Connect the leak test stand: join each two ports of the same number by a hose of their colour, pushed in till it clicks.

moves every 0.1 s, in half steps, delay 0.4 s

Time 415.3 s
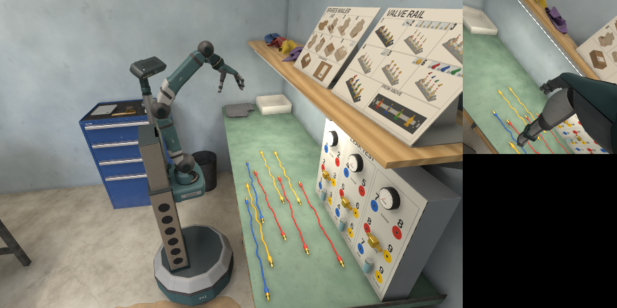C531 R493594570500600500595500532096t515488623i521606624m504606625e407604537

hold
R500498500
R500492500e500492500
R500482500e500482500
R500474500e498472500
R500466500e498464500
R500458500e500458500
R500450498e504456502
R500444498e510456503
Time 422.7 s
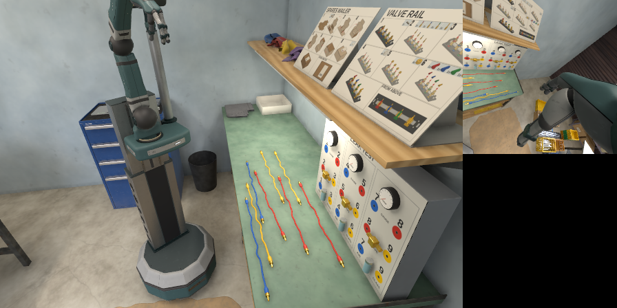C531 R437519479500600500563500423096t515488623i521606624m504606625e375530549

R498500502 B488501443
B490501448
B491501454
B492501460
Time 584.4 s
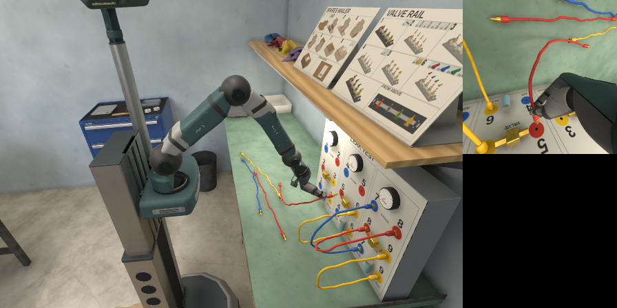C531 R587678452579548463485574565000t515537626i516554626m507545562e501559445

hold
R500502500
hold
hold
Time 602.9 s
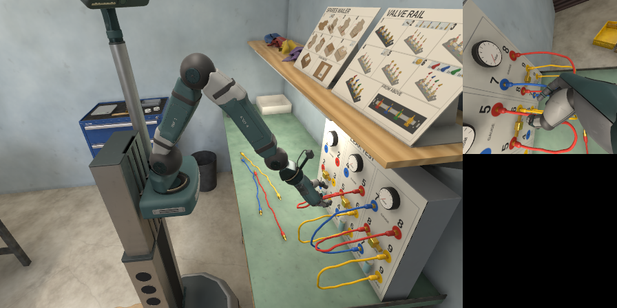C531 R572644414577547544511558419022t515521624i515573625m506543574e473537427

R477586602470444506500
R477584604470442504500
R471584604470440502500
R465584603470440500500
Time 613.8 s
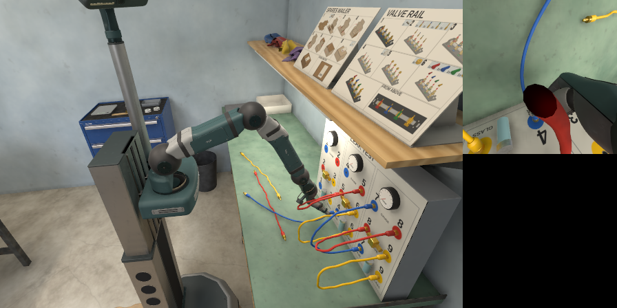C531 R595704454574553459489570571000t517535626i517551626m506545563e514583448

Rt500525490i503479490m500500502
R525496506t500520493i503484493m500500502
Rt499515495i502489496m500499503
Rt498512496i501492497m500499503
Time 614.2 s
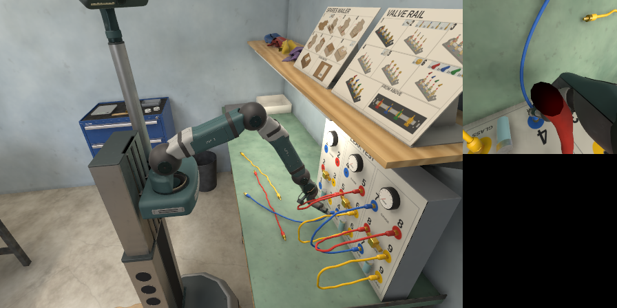C531 R596705454574553459489570571000t517534626i517551626m506545564e514583448

Rt498512497m500499503
Rm500500503
hold
hold
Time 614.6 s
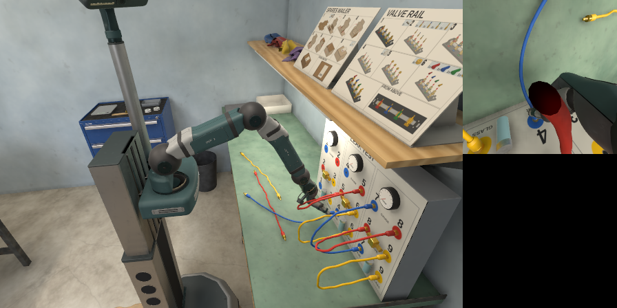C531 R596704454574553459489570571000t518534625i517552626m506544567e514583448

hold
Rt495512496i501489496
Rt495513496i501488496
Rt495514495i501487495
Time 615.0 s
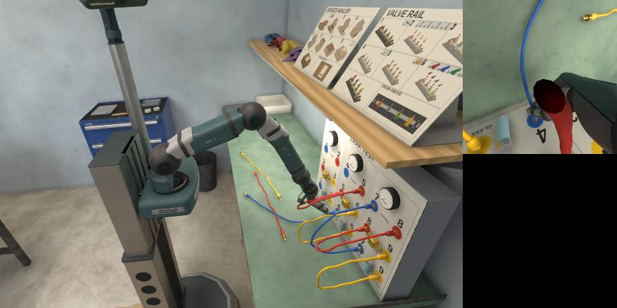C531 R596704454574553459489570571000t520536625i518553626m506544570e514583448

Rt496515495i502486495m500500499
Rt496516495i502485495
Rt496517494i503484494
Rt495519494i502483494m500500499
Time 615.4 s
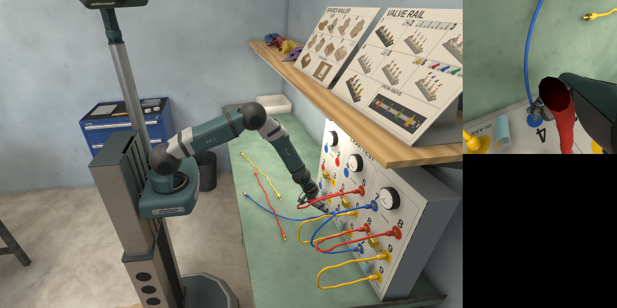C531 R597704454574553459489570571000t521536625i517553626m506544570e514583448

Rt495522493i501483493
Ri498481492
Rt492523492i497479491m500500499
Rt494524491i500478490
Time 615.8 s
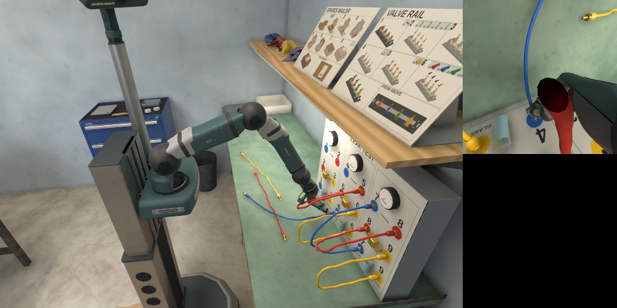C531 R597704455574553459489570571000t523535626i520551626m506544569e514583448

Rt496525490i503478490
Ri504477490m500500499
R512500503t496520492i503482492m500500501
R502500502t495504497i500500498m500500503
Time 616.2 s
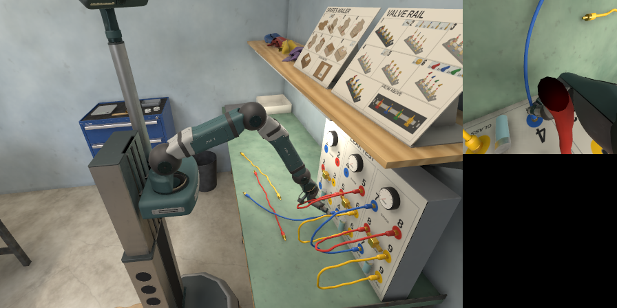C531 R597704455574553459489570571000t521536626i518552626m506544569e514583448

R496500502t494489499i499517500m500500506
R490498503t494485499i499520499m500500505
R470496504500498500500t495483500i499519500m500500502
R448494504500498500500t498491500i499509500m500500501
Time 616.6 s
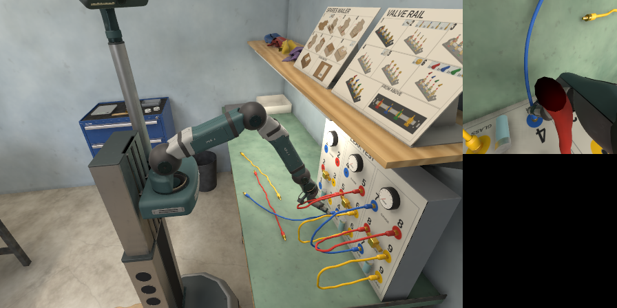C531 R596704454574553459489570571000t521536626i517552626m506544568e514583448

R420492504500496500500t500497500m500500501
R396490503500496500500i500499500
R380488505504500502500t500501500i500499500
R376488507510510501500t500501500
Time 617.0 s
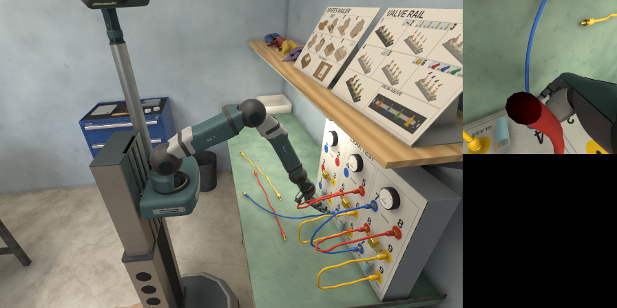C531 R594703455575552460489570571019t515523624i516570625m506544573e513580449

R378488511522528504500
R383486514537546507500
R385484520543556511500
R386486526547558513500
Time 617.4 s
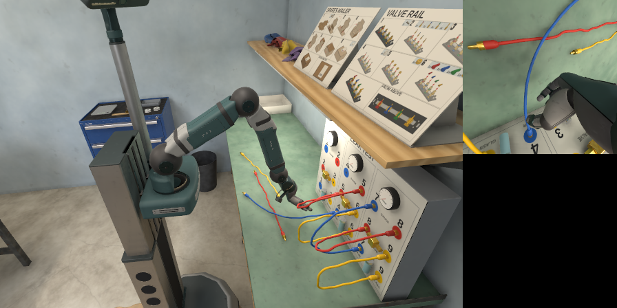C531 R571700456575553462488569572023t515521624i515573625m506543574e508570450

R388490538547556515500
R395492552547552515500
R409496573547548517500
R424500590546544521500
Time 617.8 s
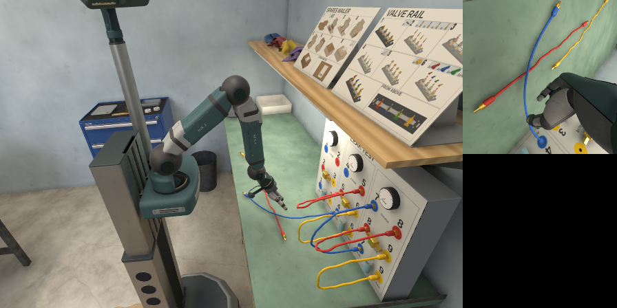C531 R546697459559568455511548587022t515521624i515573625m506543574e500561453

R435502603546542523500
R439504607546540523500
R443514600544542525500
R448524592542542527500
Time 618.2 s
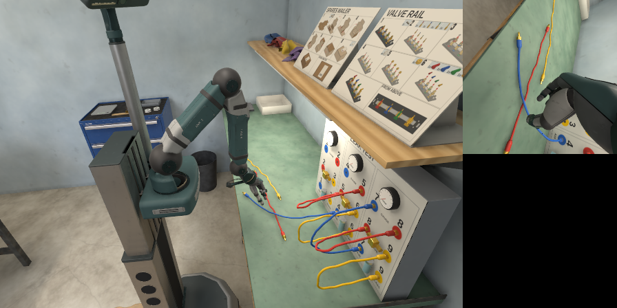C531 R524696471535586464540521589022t515521624i515573625m506543574e493556460

R463542565534538524500
R482558531523532516500
R495556510515520509500
R498542502506508504500
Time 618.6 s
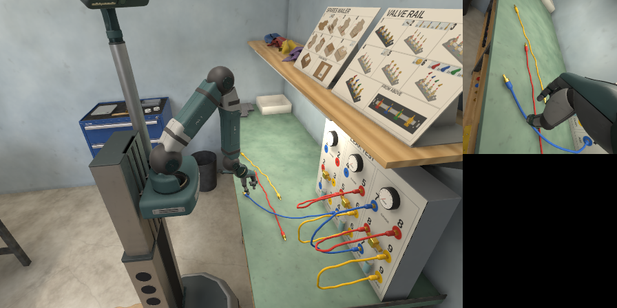C531 R513697490515597483560505580022t515521624i515573625m506543574e488557471

R498522500
R500510500500500500500
hold
hold
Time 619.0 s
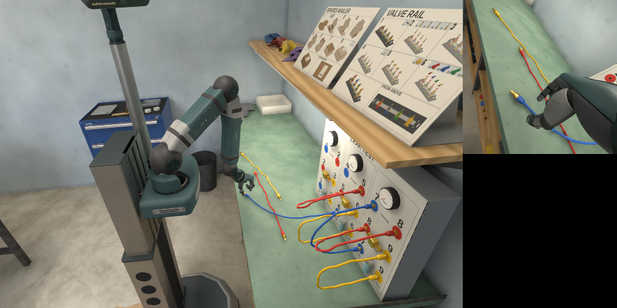C531 R508708499500600500577500564022t515521624i515573625m506543574e491567480

hold
R504506506502502500500t500505500i500495500
R513514511502504502500
R517526517502506504500i500495500
R517536519502506504500t500504500i500495500
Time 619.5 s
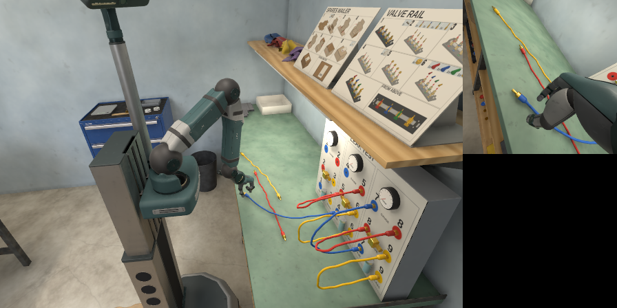C531 R508710499500600500577500564022t515521624i515573625m506543574e492570481

R513542513t500504500i500495500
R507542508502502500500t500504500i500495500
R502532502t500504500i500495500
R500522500t500504500i500495500
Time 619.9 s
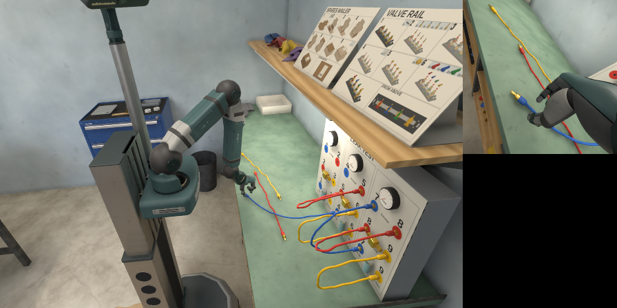C531 R510711500499600501578500563016t515525624i515569625m506543574e493572482

Rt500504500i501495500
Rt500504500i501495500
Rt500504500i501494500
R498508498500502502500t500504500i501493500
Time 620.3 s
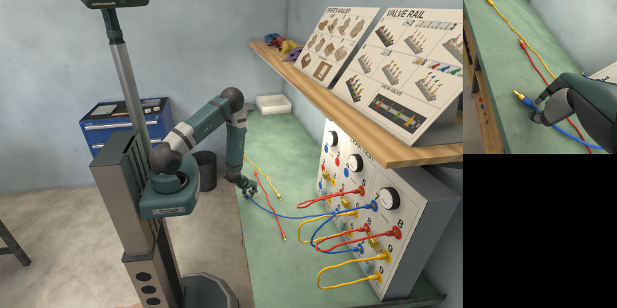C531 R512720503498600503580500561008t515530624i515563626m506544574e496580484

R500508496504510506500t500504500i501492499
R500508496511522509500t499505500i501491498
R502508494521536515500t499505500i501491498
R503508492529546516500t499502499i501493498
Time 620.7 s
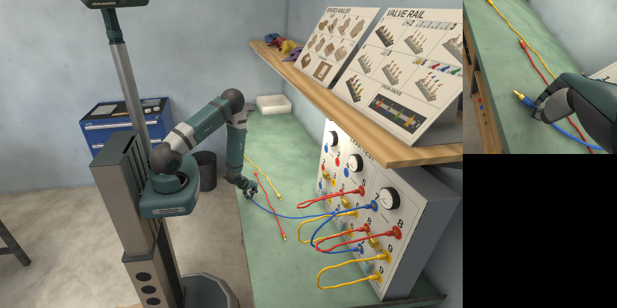C531 R512720503498600503580499561002t516535624i516559626m506544574e497581484

R505508492535550516500t500506498i502490497m500500499
R504508494539550513500t500511497i502487496m500500497
R502510494543548511500t501515496i503485495
R501510492547546509500m500500497
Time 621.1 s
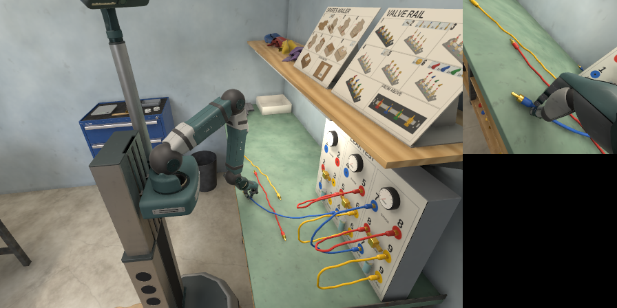C531 R512720503495599510585499552000t516537625i516556627m506544574e497582484

R501512490550544504500m500500497
R501512490554540500500m500500497
R499512490556534496500m500500497
R499514492556528494500t499515495m500500497
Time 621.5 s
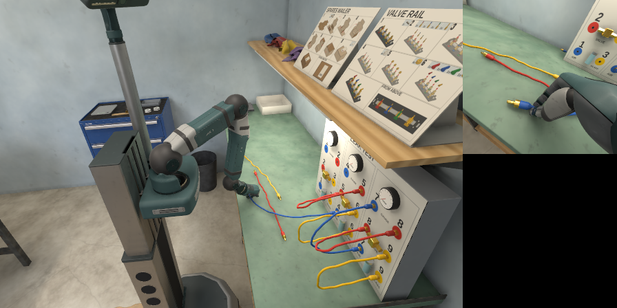C531 R513720503493593537598500520000t516536625i516554626m506544572e501588483

R499512492550522492500m500500497
R500510494538514493500m500500497
R500508496522508496500m500500497
hold
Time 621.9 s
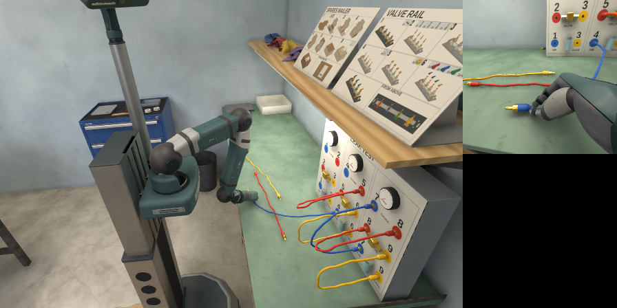C531 R513721503508571570599501488000t517536626i519554626m506544568e504603484

Rm500501498
R500504498
hold
hold
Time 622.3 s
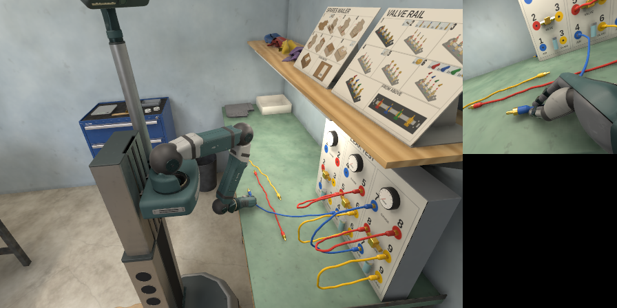C531 R514721502519549585597501478000t517535626i519553626m506544565e505618484

hold
R500488498t500520493i501482493
R502470496500502502500t502531487i503471486m500499501
R513440489505508508500t504541478i507461476
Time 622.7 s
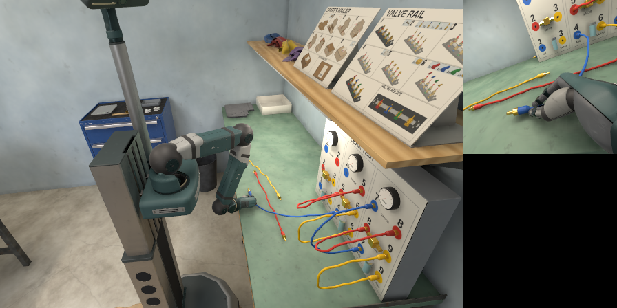C531 R514721502519549585597501477000t517535626i519553626m506545564e505618484

R525418480509516515500t505542478m501500500
R540408467512524523500m500501499
R549410456514530529500
R559418450516536529500i509460475
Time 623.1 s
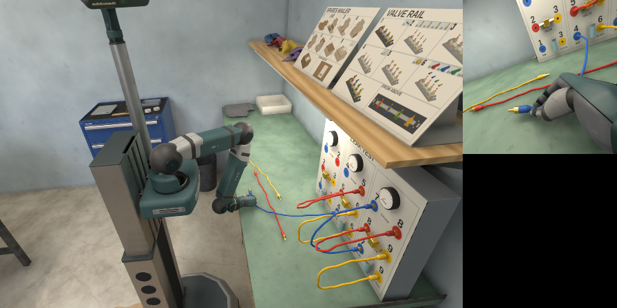C531 R514720502519549585597502477000t515535626i516553626m506545563e505615484

R566426445518538529500
R570430443518540529500
R570432443518540527500
R570432441518538527500
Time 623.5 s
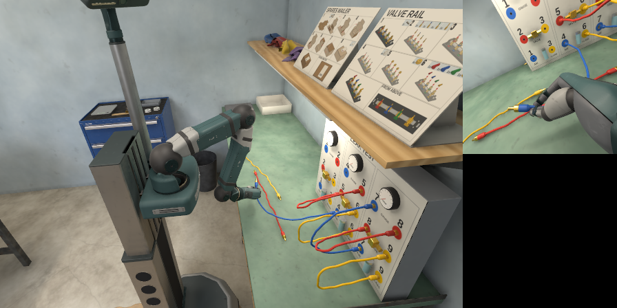C531 R521701496526546585591518463000t515536625i516553626m506545563e507592476

R570432441518538525500
R572432441518540525500
R572432441518540525500
R572432441518538525500
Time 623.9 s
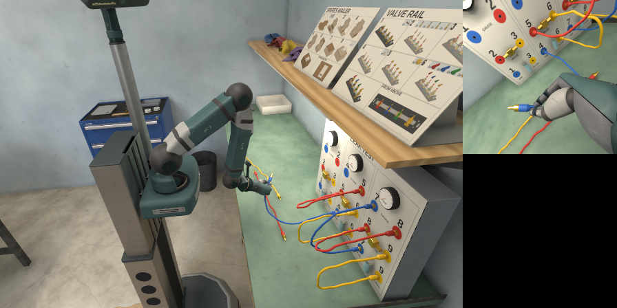C531 R536685485540541582572542444000t515536625i516553626m506545563e502567462

R572434441518538523500
R576438440518540523500
R578442442518540523500
R584452446518538521500
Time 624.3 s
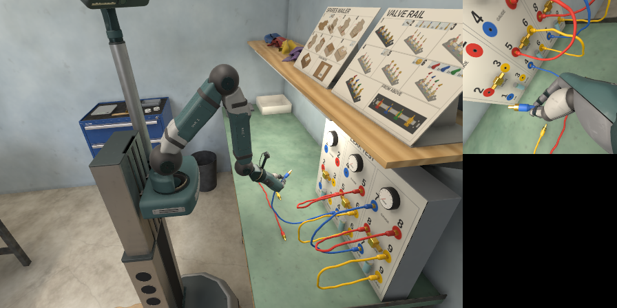C531 R551671473554539574546561435000t515536625i516553626m506545563e490549449

R587462450515534517500
R579476456509524511500
R566488465502514504500
R546498475500506500500
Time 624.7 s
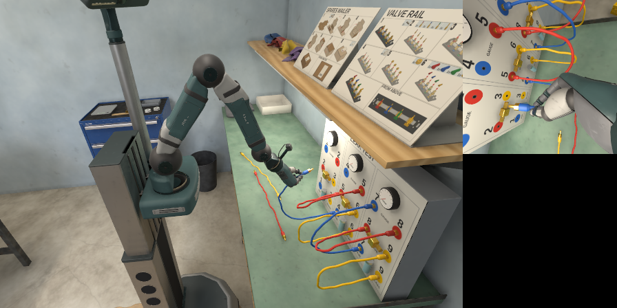C531 R566657461567540563516574435000t515536625i516553626m506545563e480541441

R529500486
R514502493
hold
hold
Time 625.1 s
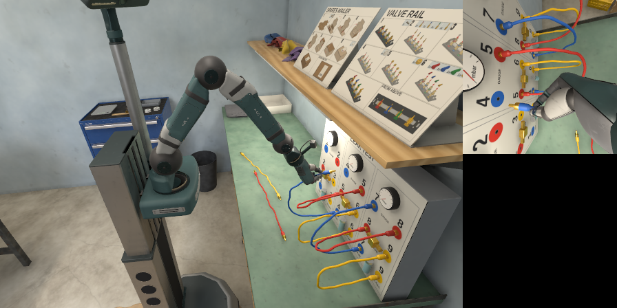C531 R583651453574541553498580440000t515536625i516553626m506545563e483543439

hold
R500502498
hold
hold
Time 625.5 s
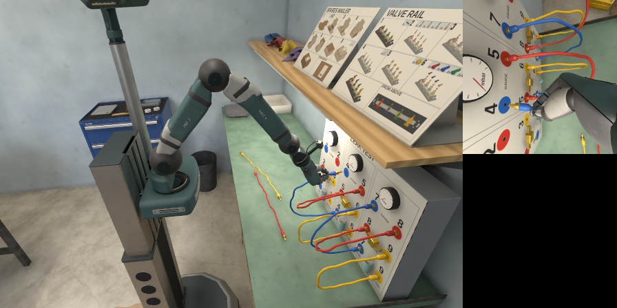C531 R587651451575541552498580440000t515536625i516553626m506545563e485544438

R504504500498498506500
R510504501495494512500
R516502499491490519500
R518498499489488521500
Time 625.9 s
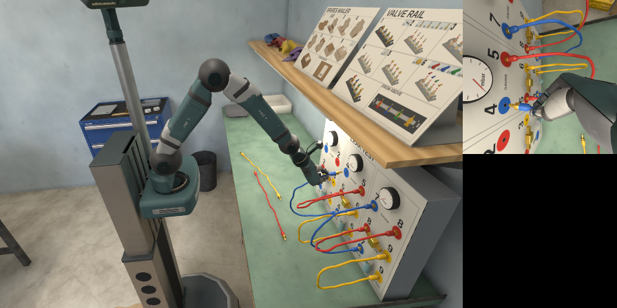C531 R587651451575541552498580439000t515536625i516553626m506545563e485544438

R514498499493492515500
R510500499
hold
R502504500
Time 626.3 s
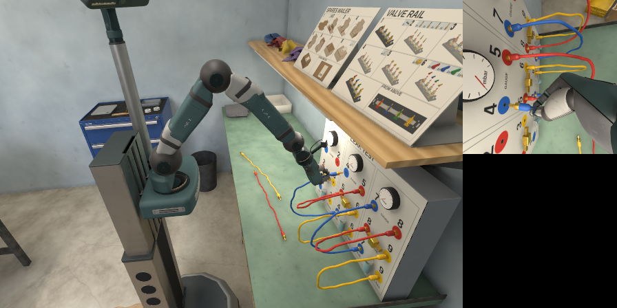C531 R588651451569549553494577437000t515536625i516553626m506545563e487545438

R500502500500500500500
hold
hold
R500502500
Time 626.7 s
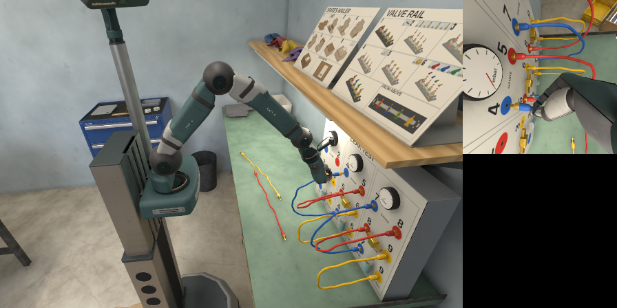C531 R590651450564554554492575434000t515536625i516553626m506545563e489546438

hold
hold
hold
R502500502
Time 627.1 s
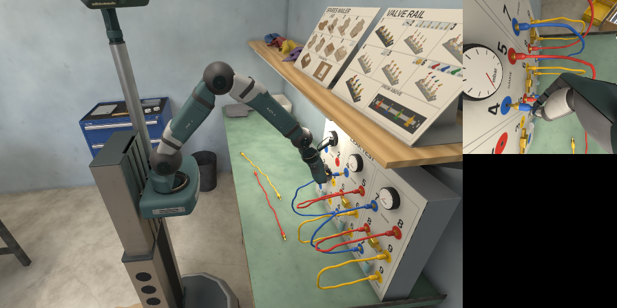C531 R590651451564555554492575434000t515536625i516553626m506545563e489546438

R504500502
R506500502
R508500501
R510498499
R510498499
R514496499
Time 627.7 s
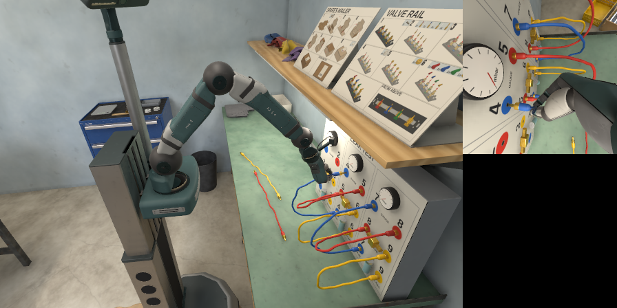C531 R591651451564554554492575434000t515536625i516553626m506545563e489546438

R518496499
R520500499
R524502500
R524502502
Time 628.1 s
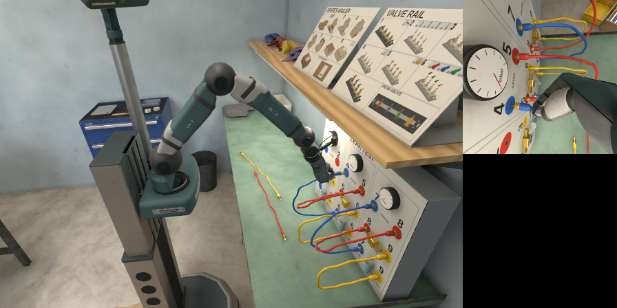C531 R592650451564555554492575434000t515536625i516553626m506545563e490547438

R526500502
R530500504
R532502504t505537481i508463479
R526504502t504534484i507466482
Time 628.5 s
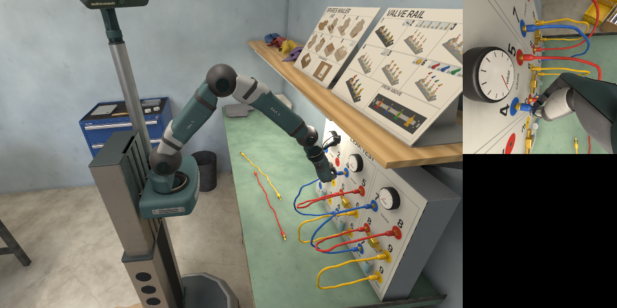C531 R595650451564555554491575434000t515536625i516554626m506545563e491548438

Rt503530487i506470485m500499501
Rt503525490i505475489m500499502
Rt502520493i504480492m500499503
Rt501514496i502485495
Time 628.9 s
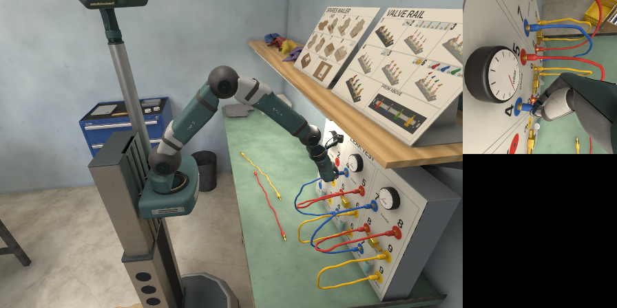C531 R597650451563555554491575434000t515536625i516554626m506545563e493550438

Rt501510497i502489496m500500503
Rm500500503
Rm500500503
Rm500500503
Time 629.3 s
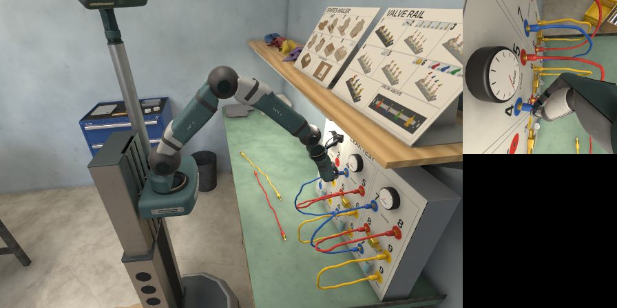C531 R597649451563555554491575434000t514537625i516554626m506544565e493550438

R514504503t508507499i502490497
R506504504t507499500i500500499m500500502
R498504502t507488501i498516501m500500503
R492504499t507483500i498518499m500500504
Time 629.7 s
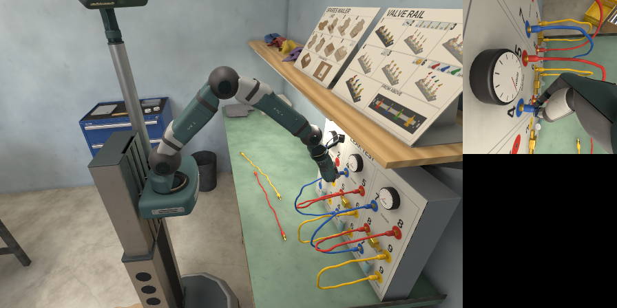C531 R598649451564555554491575434000t508538624i516554626m506544569e493550438

R479500493500502500500t504485500i499520498
R461490483500504500500t501492500i500513498
R440484474498500498500i500505499
R413482466490486497500
